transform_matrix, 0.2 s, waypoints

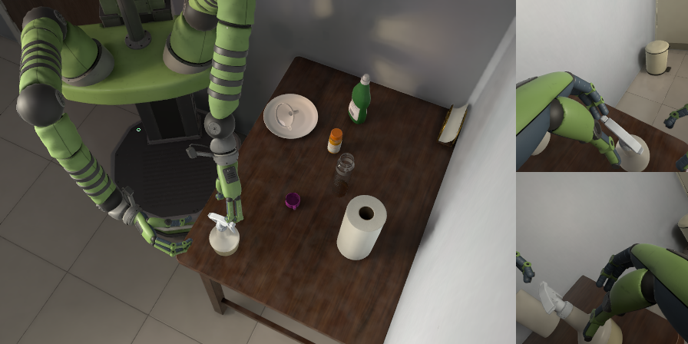R 638 110 143, 3 96 -27, 100 -2 6, 61, tips 15 3 146, 23 79 144, 6 78 144. L 626 229 249, 7 -18 -98, -94 -33 -1, 60, tips 15 -3 146, 24 -78 144, 6 -78 144. Camera 1227 278 1487, -49 4 -87, 13 99 -3
right matrix: -0.049 0.998 0.033 0.638 0.275 -0.018 0.961 0.110 0.960 0.056 -0.274 0.143; gripper: 0.061; thumb: 0.015 0.003 0.146; index: 0.023 0.079 0.144; middle: 0.006 0.078 0.144
left matrix: 0.323 -0.944 0.072 0.626 -0.926 -0.331 -0.180 0.229 0.193 -0.008 -0.981 0.249; gripper: 0.060; thumb: 0.015 -0.003 0.146; index: 0.024 -0.078 0.144; middle: 0.006 -0.078 0.144

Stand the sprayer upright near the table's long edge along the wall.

right matrix: -0.050 0.998 0.030 0.637 0.275 -0.015 0.961 0.076 0.960 0.056 -0.274 0.159; thumb: 0.015 0.002 0.145
left matrix: 0.500 -0.856 0.135 0.619 -0.832 -0.517 -0.202 0.232 0.242 -0.011 -0.970 0.248; thumb: 0.015 -0.003 0.145
